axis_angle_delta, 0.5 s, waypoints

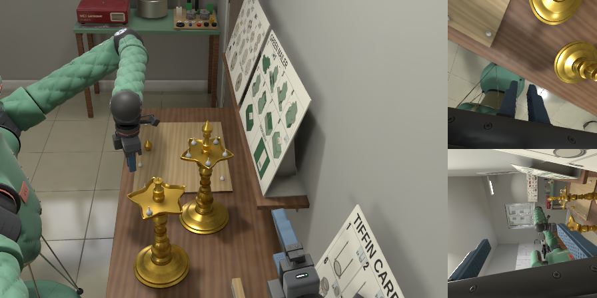R 625 -750 534, 15 99 7, 17 4 -99, 110. L 474 -117 239, 0 0 -100, 3 -100 0, 17. Camera 338 -1176 1087, 31 74 -59, 94 -34 5

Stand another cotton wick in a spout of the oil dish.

right position: 0.0 0.0 0.0
left position: 5.6 12.7 -15.0; rotation: 0.00 0.01 -1.00 4.8
